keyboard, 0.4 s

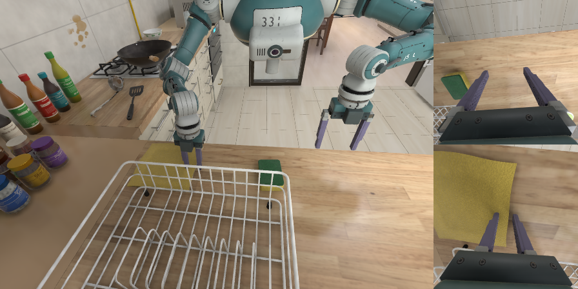R -120 492 467, -8 100 2, 98 8 -17, 30. L 295 421 445, 0 100 0, 98 0 -18, 80. Camera 507, -6 66 75, 100 9 0

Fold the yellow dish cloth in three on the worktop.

R> d1 f4 j1 x12
